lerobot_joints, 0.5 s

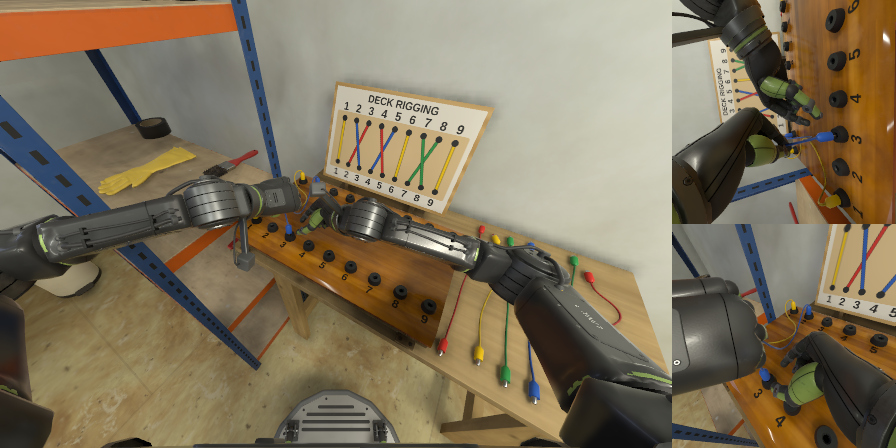R joints 62 24 -72 107 31 -58 104, 507 88 106, 4 72 -70, 100 -7 -1, 16, tips 15 26 124, 15 69 125, 6 44 74, -10 40 66, -21 39 59. L joints 81 52 -82 124 40 -56 -2, 522 132 157, 69 24 -68, -33 94 -1, 0, tips 11 -46 124, 17 -52 126, 6 -46 63, -10 -43 56, -22 -42 51. Torso joints 416. Base. Head 0 46. Camera 104 1 526, 69 0 -72, 0 -100 0
{"right_j1.pos": 62.0, "right_j2.pos": 24.0, "right_j3.pos": -72.1, "right_j4.pos": 107.1, "right_j5.pos": 31.2, "right_j6.pos": -58.3, "right_j7.pos": 104.0, "right_grip.pos": 16, "right_thumb_x.pos": 15.2, "right_thumb_y.pos": 25.5, "right_thumb_z.pos": 124.5, "right_index_x.pos": 14.9, "right_index_y.pos": 68.6, "right_index_z.pos": 125.3, "right_middle_x.pos": 6.3, "right_middle_y.pos": 43.6, "right_middle_z.pos": 73.8, "right_ring_x.pos": -9.8, "right_ring_y.pos": 40.5, "right_ring_z.pos": 66.2, "right_little_x.pos": -21.4, "right_little_y.pos": 38.9, "right_little_z.pos": 59.4, "left_j1.pos": 80.9, "left_j2.pos": 52.2, "left_j3.pos": -82.0, "left_j4.pos": 124.3, "left_j5.pos": 39.9, "left_j6.pos": -55.9, "left_j7.pos": -2.4, "left_grip.pos": 0, "left_thumb_x.pos": 10.6, "left_thumb_y.pos": -46.2, "left_thumb_z.pos": 124.3, "left_index_x.pos": 17.0, "left_index_y.pos": -51.6, "left_index_z.pos": 125.5, "left_middle_x.pos": 6.4, "left_middle_y.pos": -45.7, "left_middle_z.pos": 63.4, "left_ring_x.pos": -10.3, "left_ring_y.pos": -43.3, "left_ring_z.pos": 55.9, "left_little_x.pos": -22.0, "left_little_y.pos": -41.8, "left_little_z.pos": 50.9, "t1.pos": 416.0, "forward.pos": 0.0, "left.pos": 0.0, "turn_left.pos": 0.0, "pan.pos": 0.0, "tilt.pos": 45.9}

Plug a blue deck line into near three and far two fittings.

{"right_j1.pos": 62.3, "right_j2.pos": 20.4, "right_j3.pos": -73.8, "right_j4.pos": 104.1, "right_j5.pos": 29.1, "right_j6.pos": -58.1, "right_j7.pos": 105.6, "right_grip.pos": 16, "right_thumb_x.pos": 15.7, "right_thumb_y.pos": 25.7, "right_thumb_z.pos": 124.5, "right_index_x.pos": 14.7, "right_index_y.pos": 68.1, "right_index_z.pos": 125.3, "right_middle_x.pos": 6.2, "right_middle_y.pos": 43.1, "right_middle_z.pos": 74.4, "right_ring_x.pos": -9.9, "right_ring_y.pos": 40.4, "right_ring_z.pos": 65.4, "right_little_x.pos": -21.6, "right_little_y.pos": 39.1, "right_little_z.pos": 59.0, "left_j1.pos": 80.9, "left_j2.pos": 52.2, "left_j3.pos": -82.0, "left_j4.pos": 124.3, "left_j5.pos": 39.9, "left_j6.pos": -55.9, "left_j7.pos": -2.4, "left_grip.pos": 0, "left_thumb_x.pos": 20.0, "left_thumb_y.pos": -86.0, "left_thumb_z.pos": 102.0, "left_index_x.pos": 25.1, "left_index_y.pos": -14.6, "left_index_z.pos": 101.2, "left_middle_x.pos": 6.6, "left_middle_y.pos": -44.7, "left_middle_z.pos": 63.5, "left_ring_x.pos": -10.4, "left_ring_y.pos": -43.6, "left_ring_z.pos": 55.7, "left_little_x.pos": -21.3, "left_little_y.pos": -41.0, "left_little_z.pos": 51.5, "t1.pos": 416.0, "forward.pos": 0.0, "left.pos": 0.0, "turn_left.pos": 0.0, "pan.pos": -0.1, "tilt.pos": 45.8}
